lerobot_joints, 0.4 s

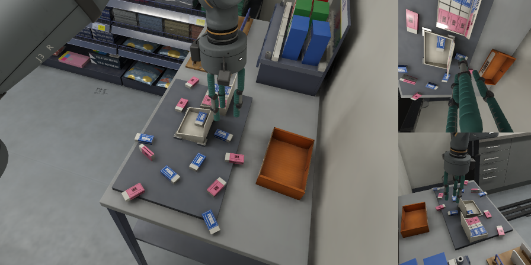R joints 28 -2 58 66 -29 64 -95, 610 -326 970, -5 -16 -99, 85 -52 3, 44. Torso joints 868. Camera 122 -396 1483, 60 17 -78, 31 -95 4
{"j1.pos": 27.7, "j2.pos": -2.0, "j3.pos": 58.4, "j4.pos": 66.4, "j5.pos": -29.1, "j6.pos": 64.1, "j7.pos": -94.9, "grip.pos": 34, "t1.pos": 868.0}

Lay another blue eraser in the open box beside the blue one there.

{"j1.pos": 28.4, "j2.pos": -0.1, "j3.pos": 66.2, "j4.pos": 66.6, "j5.pos": -25.6, "j6.pos": 52.7, "j7.pos": -86.1, "grip.pos": 34, "t1.pos": 868.1}
